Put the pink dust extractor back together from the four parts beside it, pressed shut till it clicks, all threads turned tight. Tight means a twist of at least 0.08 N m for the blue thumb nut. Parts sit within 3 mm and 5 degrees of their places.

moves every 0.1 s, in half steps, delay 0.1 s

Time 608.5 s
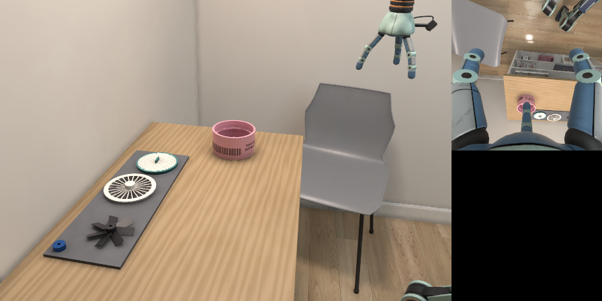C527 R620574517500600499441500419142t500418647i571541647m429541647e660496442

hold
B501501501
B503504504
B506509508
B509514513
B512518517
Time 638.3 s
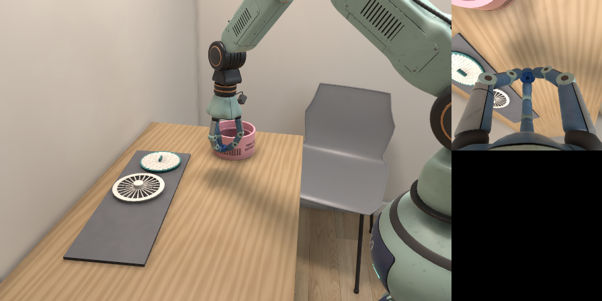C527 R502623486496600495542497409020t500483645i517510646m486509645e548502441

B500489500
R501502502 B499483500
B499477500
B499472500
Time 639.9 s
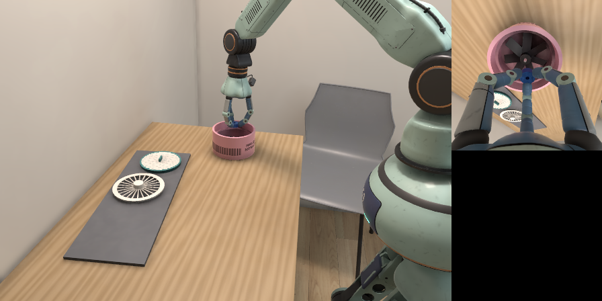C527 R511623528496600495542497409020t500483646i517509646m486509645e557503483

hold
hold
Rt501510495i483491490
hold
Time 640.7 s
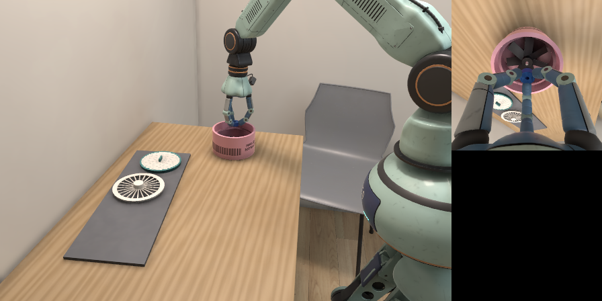C527 R511623530496600495542497409020t500482646i516510645m485509645e558503485

hold
hold
R499504498
R497512499
R497520497501500497500
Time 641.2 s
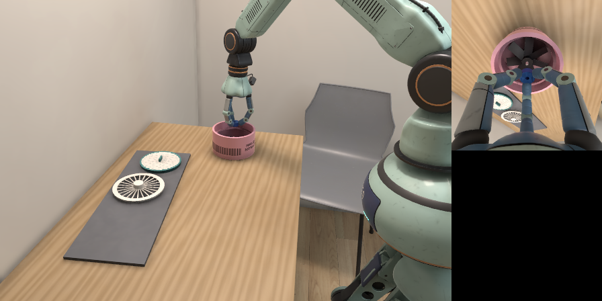C527 R511623530496600495542497409020t500483646i516510645m485509645e558503485

R497526497
R497522499502500499500
R498516501
hold
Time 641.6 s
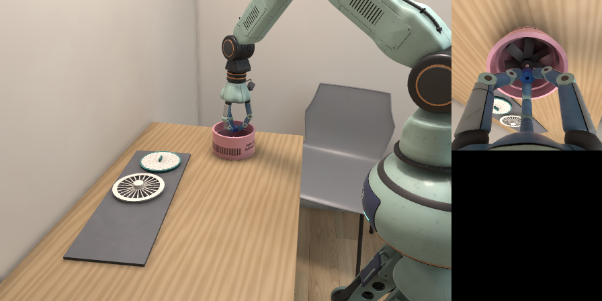C527 R511629529497600496542498409020t500483646i516510645m485509645e555506486

hold
Rt501511495i482489490m515494493
hold
hold
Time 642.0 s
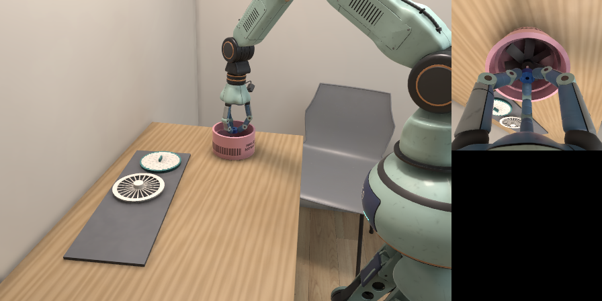C527 R511629529497600496542498409020t500483646i516510645m485509645e555506486

R500502500
R500506500
R500508500t501511495i483490490
R500510500
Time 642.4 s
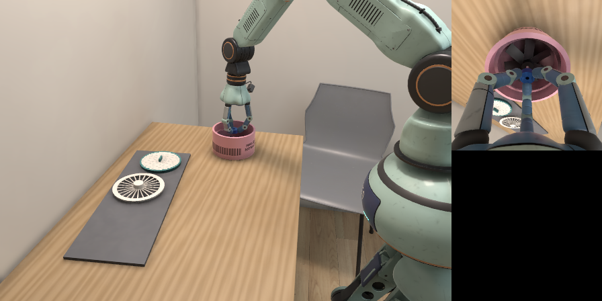C527 R511630529497600496542498409020t500483646i517510645m485509646e555507486

R500510500
R500510500
R500510500
R500510500
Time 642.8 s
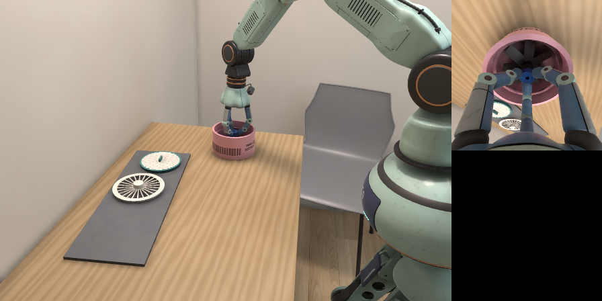C527 R511632529497600496542498409020t500483646i517509645m485509645e555508487

R500510500
R500510500
R500510500
R500510500t501510495i483491490m514494493
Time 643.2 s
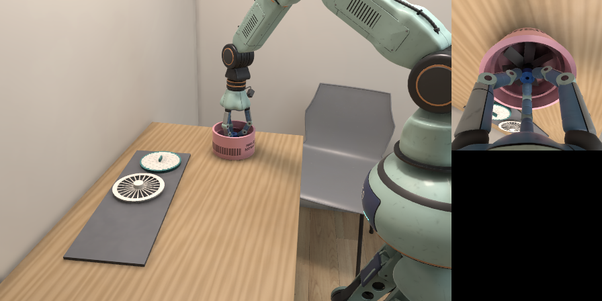C527 R511634529497600496542498409020t500482646i517509645m485509645e554509487

R500508500
hold
Rt501511496i482490490m514493493
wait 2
R500500500t500505498i491495496m508496497
Rt500500499i500499500m501500500
R502500499505500496500t500498499i502501500m498501500
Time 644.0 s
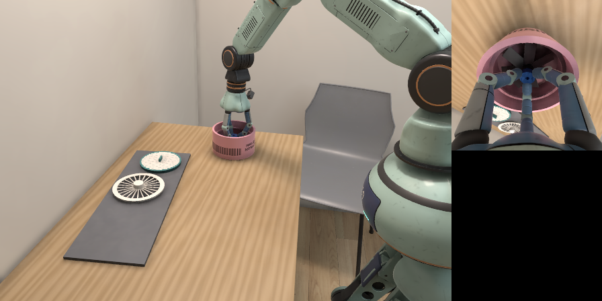C527 R511635529497600496542498409020t500483646i517510645m485509646e554510487

R502500499508500493500t500501500i500500501m500499500
Rt500506498i494497498m507496497
Rt500510496i489493495m512493494
Rt500509497i490494495m511494495
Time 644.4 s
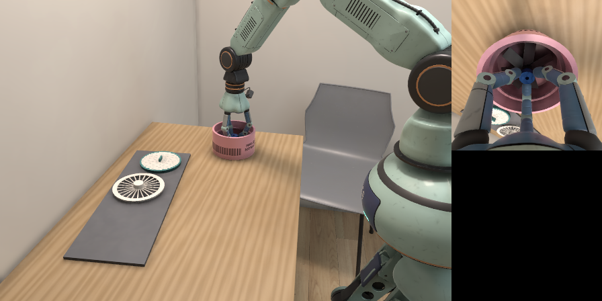C527 R511635529500600500542500409021t500482646i517510646m484509646e553509486

Rt500509496i490494495m512494494
Rt500510496i489493494m514493493
R500502500t500511495i487492493
Rt500512495m515492492
Rt500511495
Ri488492494m514493493
Rt500510496i488493494
R503502501500504500500t500509496m513494494
R503502501500522500500i489493495
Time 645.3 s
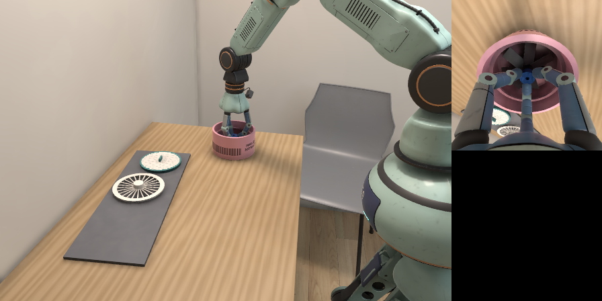C527 R511635529500600500541500409020t500483646i517510646m485509646e553510486

R502502499500548500500
R502502499499578498500i490493495m512494494
R502502499499600498500
R502502499500608500500i490494495
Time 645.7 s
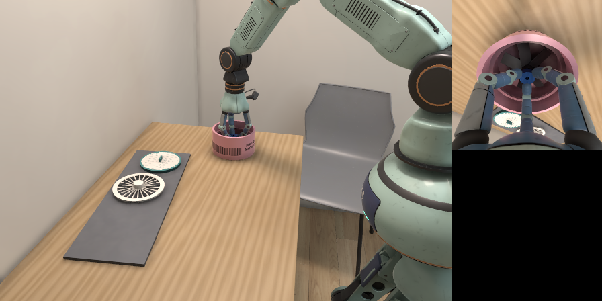C527 R511635529500600500500500400020t500483646i517509646m485509646e553510486

R502502499500612500500t500508496
R502502499500610500500
R502502499500610500500
R502502499498612501500
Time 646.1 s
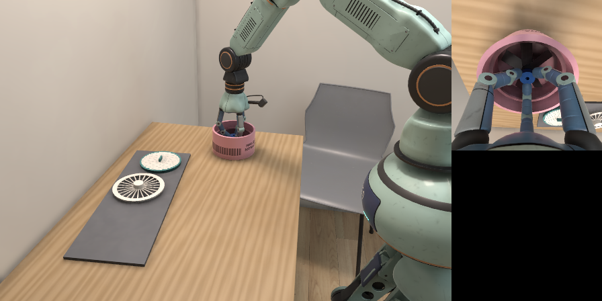C527 R511635530500600500433500425020t500482646i517509646m485509646e553510486

R502502499498612501500t500510496i487493494m514493493
R501502497500612500500t500511496
R501502497500610500500i487493493
R499502498500610500500m514492493
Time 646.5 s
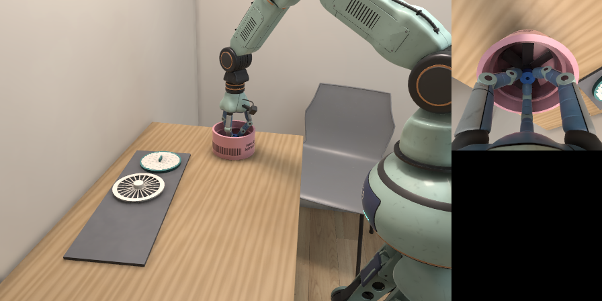C527 R511635530500600500400500499020t500483646i517510646m485509646e553510486

R500502500500612500500t500509496i488493495m513493494
R500502500501610502500t500508496i490494495m511494494
R498502501501610502500t500507497i491495496m510494495
R498502501500610500500t500506497m509495496
